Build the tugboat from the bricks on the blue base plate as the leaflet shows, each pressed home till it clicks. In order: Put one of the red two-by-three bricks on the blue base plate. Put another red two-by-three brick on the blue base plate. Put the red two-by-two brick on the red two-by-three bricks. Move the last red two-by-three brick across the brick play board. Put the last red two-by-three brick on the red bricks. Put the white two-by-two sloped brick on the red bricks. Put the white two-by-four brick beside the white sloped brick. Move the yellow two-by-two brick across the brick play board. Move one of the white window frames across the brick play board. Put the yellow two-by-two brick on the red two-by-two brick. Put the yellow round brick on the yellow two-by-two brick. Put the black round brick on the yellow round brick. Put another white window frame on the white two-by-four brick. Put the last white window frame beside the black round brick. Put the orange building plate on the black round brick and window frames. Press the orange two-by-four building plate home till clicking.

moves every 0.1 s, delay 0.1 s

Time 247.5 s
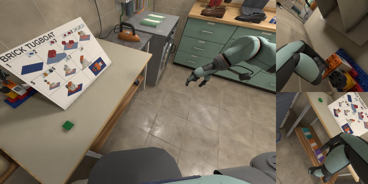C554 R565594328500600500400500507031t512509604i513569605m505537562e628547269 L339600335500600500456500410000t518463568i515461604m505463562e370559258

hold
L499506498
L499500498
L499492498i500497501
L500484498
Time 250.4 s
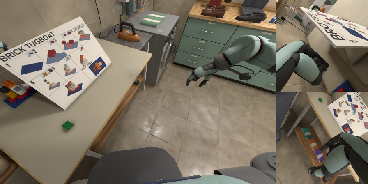C554 R565593328500600500400500507031t512509604i513569605m505537562e628547268 L366575342499600500456500410000t518463568i515461604m505463562e368548253

hold
Lt500500506i499492502m500500503
Lt498507524i499476504m500499517
Lt496527535i500461502m499481535
Lt496542530i502462500m498454539
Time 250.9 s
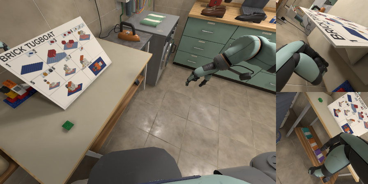C554 R565593328500600500400500507031t512509604i513569605m505537562e628547268 L366575342500600500456500410000t517463575i514455606m505464567e368548253

Lt497541514i504469496m499454526
Lt499524502m500464508
Lt499512498m500483500
Lm500492499
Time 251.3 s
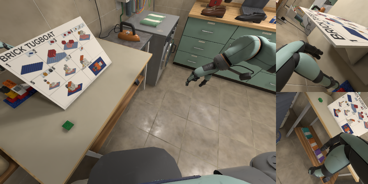C554 R565593328500600500400500507031t512509604i513569605m505537562e628547268 L366575342500600500456500410076t513506605i517415606m503418606e368548253

Lt500503499
hold
hold
hold
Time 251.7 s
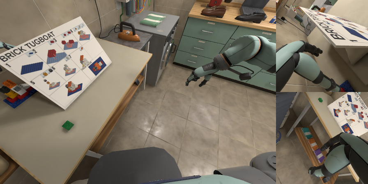C554 R565593328500600500400500507031t512509604i513569605m505537562e628547268 L366575342500600500456500410081t513510603i518413605m503411605e368548253

hold
hold
hold
hold
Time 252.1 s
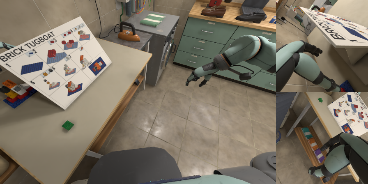C554 R565593328500600500400500507031t512509604i513569605m505537562e628547268 L366575342500600500456500410081t513511603i518413605m503410605e368548253

hold
hold
hold
hold
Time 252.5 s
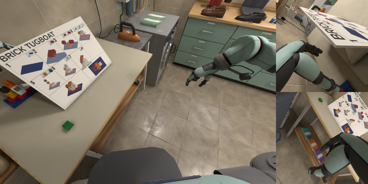C554 R565593328500600500400500507031t512509604i513569605m505537562e628547268 L366575342500600500456500410081t513511603i518413605m503410605e368548253

done
